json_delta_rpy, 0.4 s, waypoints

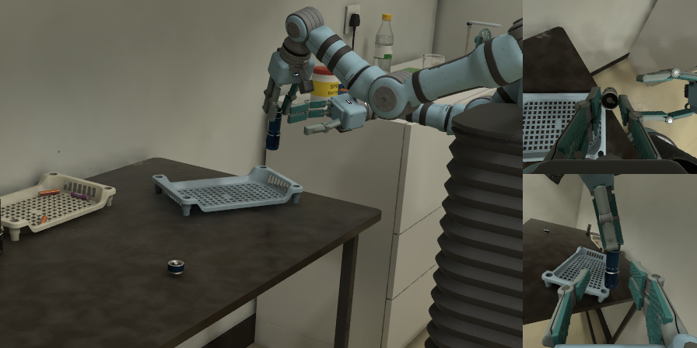R 582 32 876, 48 87 -13, 85 -42 30, 60. L 608 105 914, 40 -33 -86, -51 -85 9, 27. Camera -329 1736 1314, 49 -82 -28, -85 -52 6

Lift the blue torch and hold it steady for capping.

{"right": {"position": {"x": 3.7, "y": 8.6, "z": 5.4}, "rotation": {"roll": 3.4, "pitch": 1.3, "yaw": -3.0}}, "left": {"position": {"x": -0.1, "y": 0.0, "z": 0.3}, "grip": 0.15}}
